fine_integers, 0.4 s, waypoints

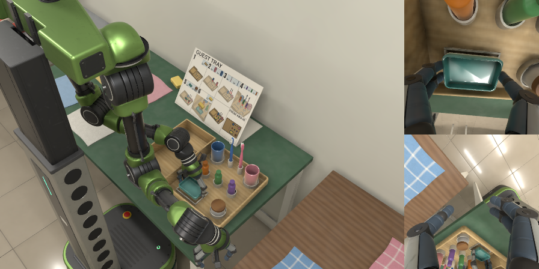R 63 -596 151, 0 0 -100, -82 57 0, 65, tips 0 -42 146, 12 41 147, -12 41 147. L 261 -284 46, 0 0 -100, 5 -100 0, 95, tips 0 57 146, 12 -56 147, -12 -56 147. Base. Camera -362 -972 1312, 49 49 -72, 72 -70 0
6325,-59571,15128,14536,-27816,-21,6542,0,-4167,14556,1151,4104,14690,-1152,4066,14672,26091,-28386,4614,31406,759,74,9512,0,5658,14560,1152,-5560,14681,-1152,-5566,14681,0,0,0

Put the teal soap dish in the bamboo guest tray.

6325,-59585,15123,14534,-27812,-15,6614,0,-4224,14556,1152,4161,14690,-1152,4102,14674,26115,-28304,4229,31403,757,72,8014,0,4477,14667,1151,-4587,14774,-1152,-4490,14775,-7,10,1
